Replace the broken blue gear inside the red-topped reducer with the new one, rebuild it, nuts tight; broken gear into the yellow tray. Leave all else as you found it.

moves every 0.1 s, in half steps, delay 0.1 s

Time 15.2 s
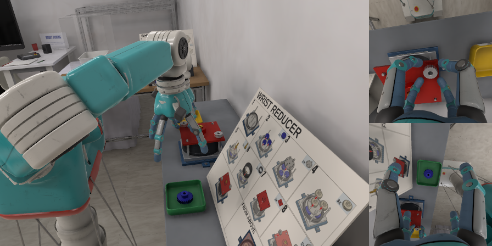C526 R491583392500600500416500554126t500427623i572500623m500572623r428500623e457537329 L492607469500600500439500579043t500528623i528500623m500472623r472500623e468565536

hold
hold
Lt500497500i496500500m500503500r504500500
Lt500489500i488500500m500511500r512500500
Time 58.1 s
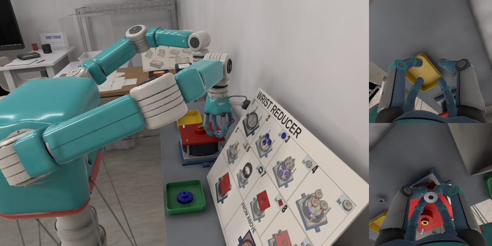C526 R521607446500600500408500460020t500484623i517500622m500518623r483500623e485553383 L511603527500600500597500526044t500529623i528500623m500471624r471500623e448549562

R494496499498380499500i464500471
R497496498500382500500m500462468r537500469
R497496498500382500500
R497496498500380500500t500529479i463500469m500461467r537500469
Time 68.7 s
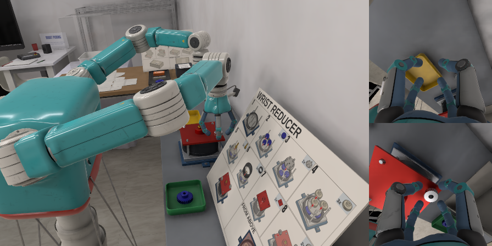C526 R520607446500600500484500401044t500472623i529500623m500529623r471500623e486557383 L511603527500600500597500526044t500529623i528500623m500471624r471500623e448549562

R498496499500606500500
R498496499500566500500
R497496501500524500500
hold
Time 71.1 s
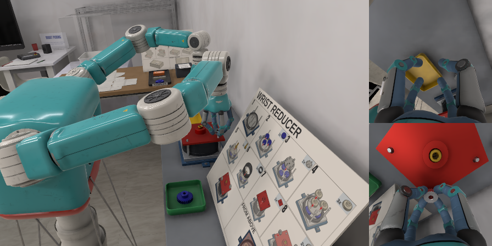C526 R520606446500600500595500531020t500484622i517500623m500517622r484500622e487562383 L511603527500600500597500526044t500529623i528500623m500471624r471500623e448549562

R498498499500396500500
R499498502500434500500
hold
Rt500529478i460500465m500462467r538500467
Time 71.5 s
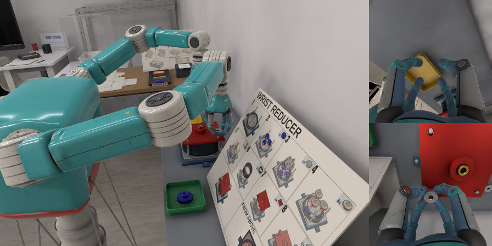C526 R520606446500600500560500580020t500484623i517500623m500517622r484500622e487563383 L511603527500600500597500526044t500529623i528500623m500471624r471500623e448549562

Rt500527481i463500470m500465472r535500472
R497494501t500523485i467500476m500469478r531500478 Lt500503500i503500500m500497500r497500500
R496476500t500526482i464500471m500465473r535500473
R491458495500506500500t500524486i467500476m500468478r531500478 Li503500500
R471458482500528500500
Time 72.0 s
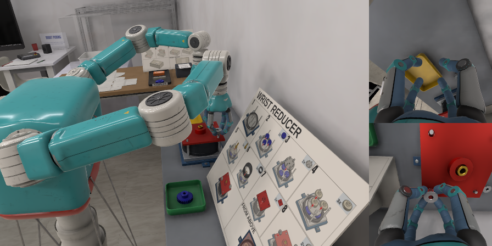C526 R520603446499600500561500580020t500484623i517500623m500517622r484500622e487561383 L511603527500600500597500526049t500531623i531500623m500469624r469500623e448549562

R449472469500552500500t500524485e495474447
R432490458500570500500
R422504452499582502500t500526483i465500473m500467475r533500475
R418516450499586502500t500528480i462500469m500464471r536500471
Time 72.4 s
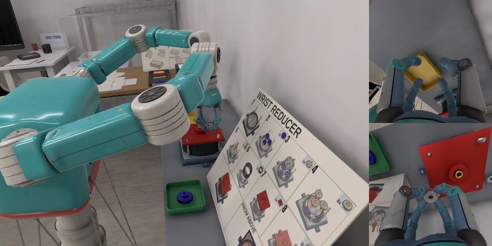C526 R511599440500600500584500555020t500484623i517500623m500517622r484500622e486557374 L511603527500600500597500526050t500531623i532500623m500468624r469500623e448549562

R418520450499586502500t500531477i459500464m500461466r539500466
R423534453501580503500t500532475i458500461m500460464r540500463
R430548457502572501500e486502447
R442562464499562502500t500531476
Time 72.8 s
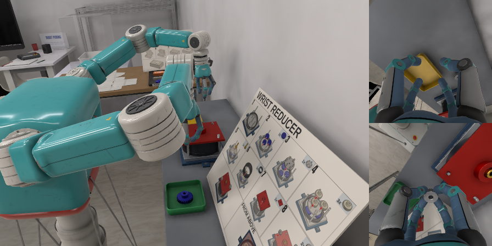C526 R494605429500600500600500496020t500484623i517500623m500517622r484500622e484557358 L511603527500600500597500526050t500531623i532500623m500468624r469500623e448549562

R453570473499550502500
R472572485499530502500t500529478i460500465m500462467r538500467
R488564493500512500500t500524484i466500474m500467476r532500476
R495546497t500523485i467500476m500469478r531500478
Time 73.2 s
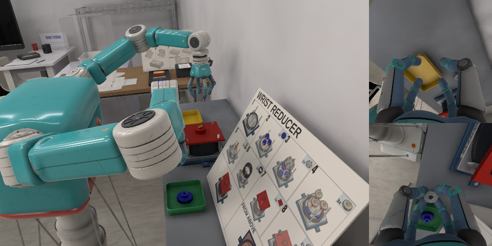C526 R484622423500600500592500460020t500484623i517500623m500517622r484500622e483563352 L511603527500600500597500526050t500531623i532500623m500468624r469500623e448549562

R496528500
R497512501500500500500
hold
hold
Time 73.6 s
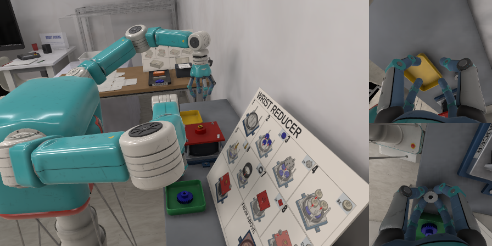C526 R483627423500600500591500459020t500484623i517500623m500517622r484500622e484565352 L511603527500600500597500526050t500531623i532500623m500468624r469500623e448549562

hold
Rt500513494i481500490m500482491r518500491 L498494477500502500500
Rt500500499i499500500m500499500r501500500 L494492452
Rt500499500i501500500m500501500r499500500 L492488425500504500500
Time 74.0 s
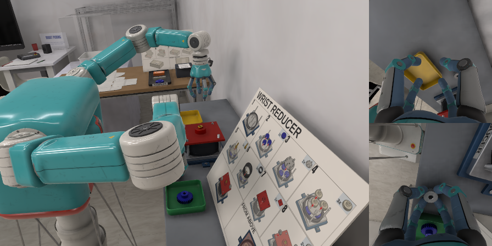C526 R483627423500600500591500459021t500483623i518500623m500518622r483500623e484565352 L511602524500600500597500525050t500531623i532500623m500468624r469500623e448549561

Rt500498500i502500500m500502500r498500500 L492484406500506500500
Rt500497499i503500499m500503499r497500499 L489484395500508500500
R498494499t500492500i508500500m500508500r492500500 L489484392498508499500
R498474499t500491500i510500499m500510500r491500500 L489484392498506499500
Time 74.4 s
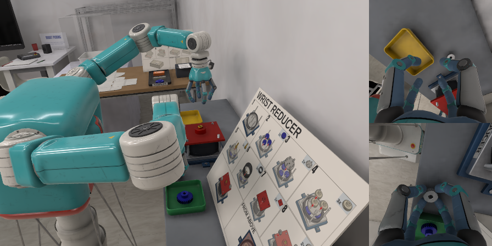C526 R484627423500600500591500459027t500480623i521500623m500520622r480500623e484565352 L509600503500600501598500520050t500531623i532500623m500468624r469500623e454547552

R497452493i507500500m500507501 L489482392500506500500
R490436466 L489484392500506500500e524486423
R483430436e460458435 L491484393500508500500e520486418
R478428421 L489488392500508500500
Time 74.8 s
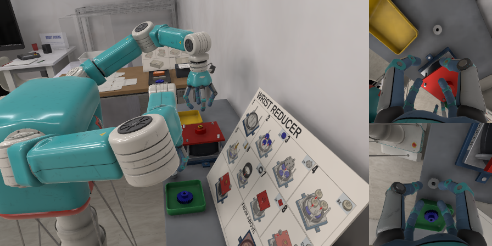C526 R483617418500600500591500459043t500471623i528500623m500528623r472500623e482561348 L508597480500600501599500516050t500531623i532500623m500468624r469500623e460544537

R479432424 L489496395498506499500
R482446437 L491522415498504499500
R487462457 L494544440498504499500
R494478480 L496550472
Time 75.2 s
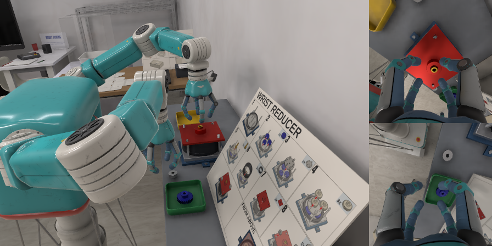C526 R479605403500600500591500459044t500471623i529500623m500529623r472500623e471554333 L506600460500600500599500511050t500531623i532500623m500468624r468500623e464544520

R499492494 L498544492
L497526501
R498498499
hold
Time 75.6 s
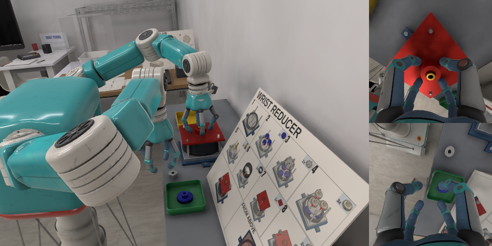C526 R478603402500600500591500459044t500471623i529500623m500529623r472500623e468553330 L506608458500600500599500511050t500531623i532500623m500468624r468500623e466549518

hold
Lt500496500i496500500m500505499r504500500
Lt500489500i488500500m500513499r512500500
Lt500489500m500513500r512500500
Lt500497499i494500498m500506498r506500498
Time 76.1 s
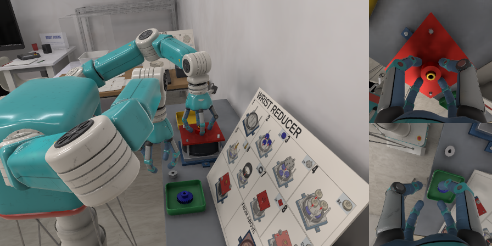C526 R478603401500600500591500459044t500471623i529500623m500529623r472500623e468553330 L506608458500600500599500511042t500527623i528500623m500472623r472500623e466549518

Lt500487493i481500490m500520490r521500489
Lt500477486i468500479m500533478r534500478
L498492499t500477487i469500481m500532480
L498474499t500478488i471500482m500531481
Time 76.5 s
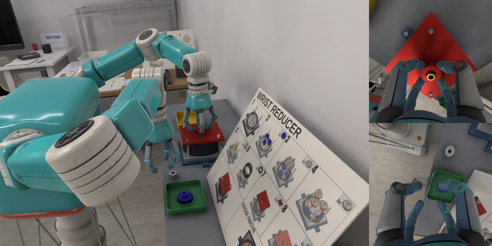C526 R478603402500600500591500459044t500471623i529500623m500529623r472500623e468553330 L506608458500600500599500511032t500523622i522500622m500478622r476500622e466549518

L498456499m500530481
L499444502
L498438508t500475485i468500478m500534477r536500475
L490444531t500472482i464500474m500537472r539500471
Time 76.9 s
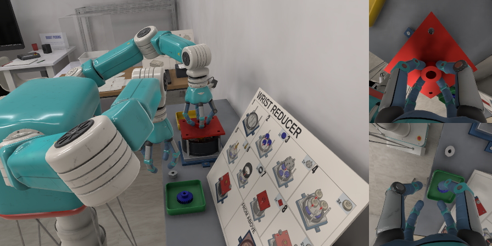C526 R478603401500600500591500459044t500471623i529500623m500529623r472500623e468553330 L506601458500600500599500511031t500523622i522500622m500478622r477500622e465546518

L484456561t500470480i461500470m500540468r542500466
L478474585
L474488599
L474500604502500501500i462500471
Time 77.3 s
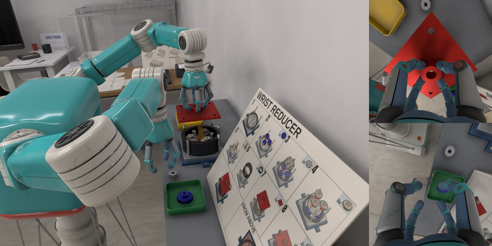C526 R478603402500600500591500459044t500471623i529500623m500529623r472500623e468553330 L503593469500600500599500511031t500523622i521500621m500479622r477500622e461541529

L474506604
L475512602
L475516602e454506582
L473520601
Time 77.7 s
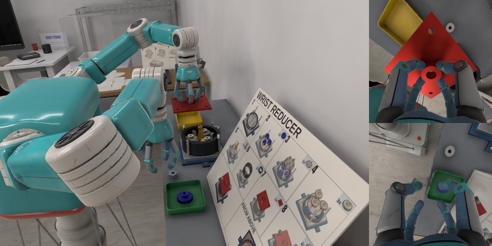C526 R478603402500600500591500459044t500471623i529500623m500529623r472500623e468553330 L498595492500600500599500511031t500523622i521500621m500479622r477500622e453542549

L474520599
L475522602
L475522602
L474520599
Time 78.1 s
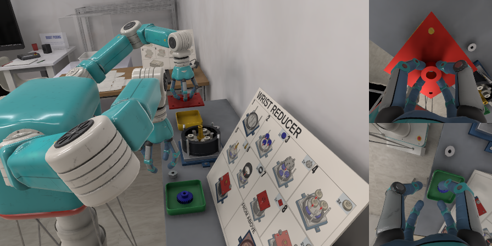C526 R478603402500600500591500459044t500471623i529500623m500529623r472500623e468553330 L493600514500600500599500511031t500523622i521500621m500479622r477500622e441545566

L474520599
L476520600e437514546
L475524597e438514539
L478536582e450518532
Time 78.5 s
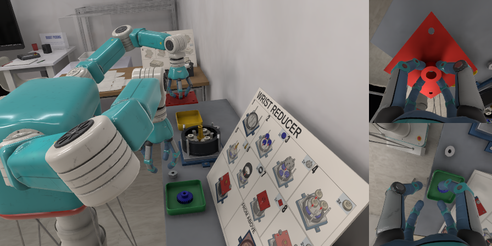C526 R478603402500600500591500459044t500471623i529500623m500529623r472500623e468553330 L487606536500600500599500511031t500523622i521500621m500479622r477500622e428550578

L483552562i462501471m499539468r542501466
L491560534i462501471m499539468r542501466
L495562511i462501471m499539468r542501466
L497548501i462501471m499539468r542501466
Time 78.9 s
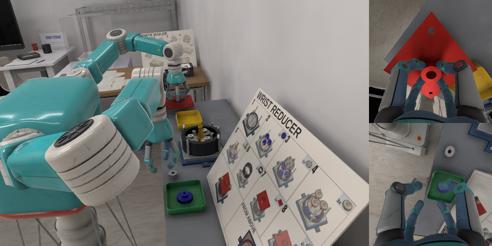C526 R478603402500600500591500459044t500471623i529500623m500529623r472500623e468553330 L484619550500600500599500510031t500523622i521500621m500479622r477500622e420555583

L498530499i462501471m499539468r542501466
L498512499i462501471m498539468r542501466
Li462501471m498539468r542501466
L498496499i462502471m498539468r542501466
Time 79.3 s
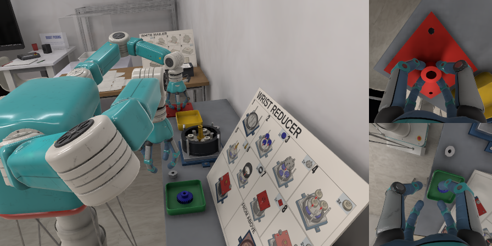C526 R478603402500600500591500459044t500471623i529500623m500529623r472500623e468553330 L484625550500600500599500511031t500523622i521500621m500479622r477500622e421557583

Li462502471m498539468r542501466
L498498499t500476486i469501481m498532479r535501477
Lt500491497i488501496m499513495r514501495
Lt500501500i501500500m500499500r499500500
Lt500502500i501500500m500498500r498500500
Lt500503500i502500500m500497500r497500500
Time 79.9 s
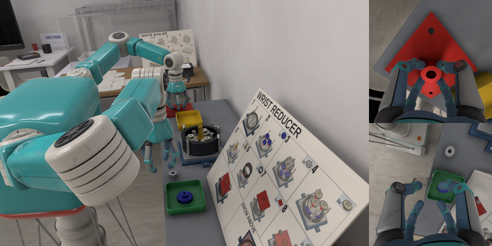C526 R478603402500600500591500459044t500471623i529500623m500529623r472500623e468553330 L484626550500600500599500511035t500525622i523500622m500477622r475500623e421557583

Lt500503500i503500500m500497500r497500500
L498492499t500514500i515500500m500486500r487500500
L498474499t500521500i523500500m500479500r480500500
L500452496t500526501i528500501m500473501r474500501
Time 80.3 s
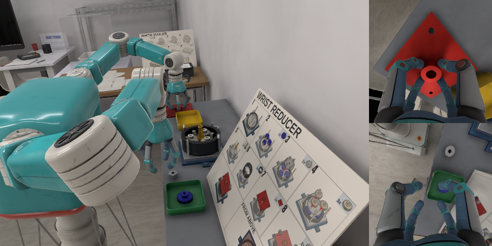C526 R478603402500600500591500459044t500471623i529500623m500529623r472500623e468553330 L484625550500600500599500511044t500530622i527500622m500472622r471500623e421557583

L506438475t500527500i529500500m500471500r472500500
L512434451t500525501i529500500m500470500r471500500
L518446422e545474469
L521462400e561474458
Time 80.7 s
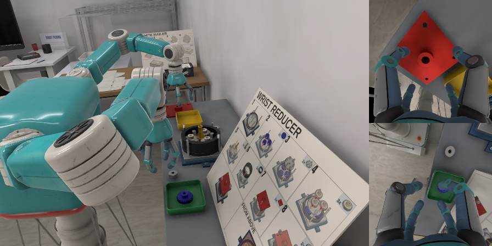C526 R478603402500600500591500459044t500471623i529500623m500529623r472500623e468553330 L485614545500600500599500511110t500563624i561500624m500439624r439500624e423553581

L523470390t500504499r497500499e569478449
L523472390e568480443
L524472393e567482438
L524470393e564482431
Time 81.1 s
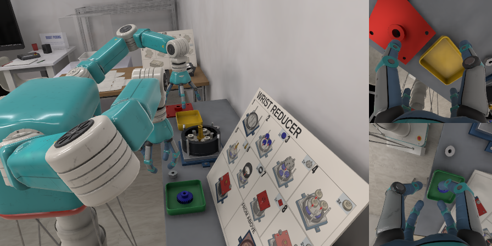C526 R478603401500600500591500459044t500471623i529500623m500529623r472500623e468553330 L491607522500600501599500511126t500572623i573500623m500427623r428500623e437548571

L523470390e559482426
L523472390e556484420
L524472393e550486415
L524474393e546490411
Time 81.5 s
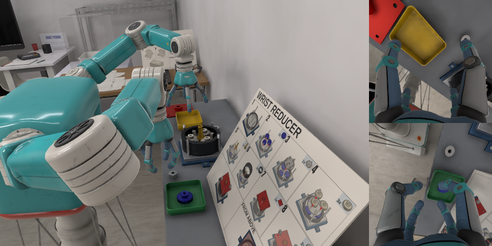C526 R478603401500600500591500459044t500471623i529500623m500529623r472500623e468553330 L496601498500600501599500511126t500573623i573500623m500427623r428500623e451544555

L523480390e541494406
L523486390e537498401
L522492392
L522496399
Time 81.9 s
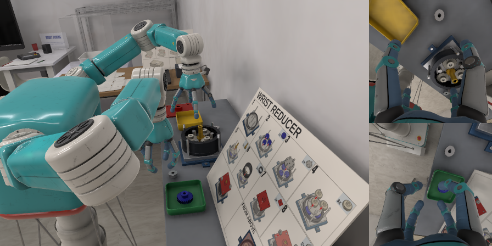C526 R478603401500600500591500459044t500471623i529500623m500529623r472500623e468553330 L502597475499600501599501511126t500573623i573500623m500427623r427500623e461543534

L516508425
L508518456
L502514482
hold
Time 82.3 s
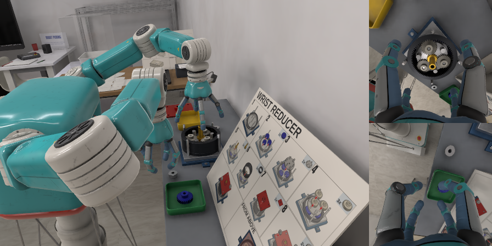C526 R478603401500600500591500459044t500471623i529500623m500529623r472500623e468553330 L506599458499600501599501511126t500573623i573500623m500427623r427500623e465545518

hold
hold
hold
Lt500505498i506500498m500494498r494500498
Lt500517491i517500491m500483491r483500491
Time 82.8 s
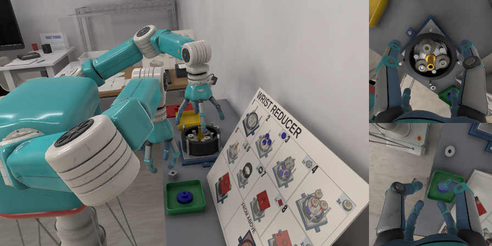C526 R478603402500600500591500459044t500471623i529500623m500529623r472500623e468553330 L506600457500600500599500511126t500573623i573500623m500427623r427500623e465546517

Lt500526482i526500482m500474482r473500482
Lt500526479i526500479m500474479r474500479
Li518500483m500482483r482500483
hold
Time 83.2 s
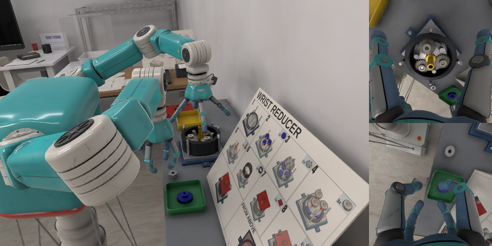C526 R478603401500600500591500459044t500471623i529500623m500529623r472500623e468553330 L506600457500600500599500511126t500597607i595500609m500404609r404500609e465546517

Li504500495
Lt500501498
L498500499t500498502i498500502m500504504r504500504
L496514500t500488510i490500509m500513511r512500511
